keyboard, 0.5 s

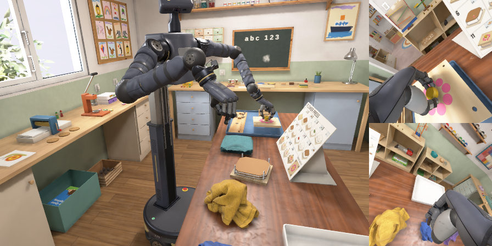R 122 255 712, 0 100 0, 82 0 -58, 0, tips 21 44 80, 17 48 125, 6 43 74, -10 40 66, -22 39 60. L 537 523 1502, -1 100 0, -97 -1 26, 24, tips 15 -28 124, 23 -66 125, 5 -67 125, -10 -42 56, -22 -41 51. Base. Camera 629, -2 34 94, 100 5 0

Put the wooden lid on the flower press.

L> a32 r32 s73 e3 x15
